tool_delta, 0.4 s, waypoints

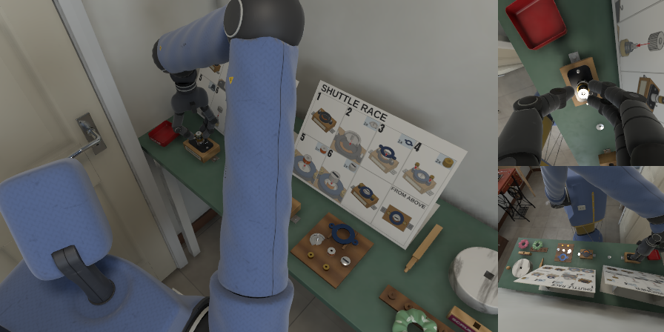R -223 845 879, 0 100 0, 92 0 39, 23, tips 0 -23 176, 15 22 178, -15 23 178. Base. Camera 930, -5 76 65, 100 6 0

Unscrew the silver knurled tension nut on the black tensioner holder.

R502501500499500600499t500500501i500501500m500499500 B500500500
